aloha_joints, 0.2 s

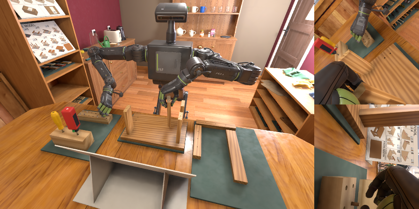R joints 81 86 -113 131 -6 -39 36, 444 -338 840, 61 -43 -67, 65 76 10, 5, tips 18 32 107, 18 62 108, 6 43 74, -9 40 66, -21 39 60. L joints 90 43 -77 107 106 -68 -28, 430 68 982, 8 0 -100, -1 100 0, 11, tips 14 -33 124, 16 -60 125, 4 -58 126, -13 -55 121, -28 -54 109. Torso joints 350. Base. Camera 1055 164 1397, -81 -20 -56, -24 97 0
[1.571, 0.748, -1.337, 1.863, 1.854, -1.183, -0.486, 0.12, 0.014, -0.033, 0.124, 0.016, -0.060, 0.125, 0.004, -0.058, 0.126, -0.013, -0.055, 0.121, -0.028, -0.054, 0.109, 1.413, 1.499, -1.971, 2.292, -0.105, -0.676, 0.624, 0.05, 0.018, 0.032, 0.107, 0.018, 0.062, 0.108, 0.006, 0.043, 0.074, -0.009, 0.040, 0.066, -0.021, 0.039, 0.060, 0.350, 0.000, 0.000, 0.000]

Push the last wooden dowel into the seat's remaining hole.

[1.572, 0.748, -1.337, 1.864, 1.854, -1.183, -0.485, 0.00, 0.013, -0.067, 0.107, 0.019, -0.037, 0.116, 0.005, -0.047, 0.120, -0.012, -0.049, 0.118, -0.028, -0.053, 0.109, 1.404, 1.464, -1.948, 2.321, -0.055, -0.824, 0.729, 0.05, 0.018, 0.032, 0.107, 0.018, 0.061, 0.108, 0.006, 0.043, 0.074, -0.010, 0.040, 0.066, -0.021, 0.039, 0.060, 0.350, 0.000, 0.000, 0.000]
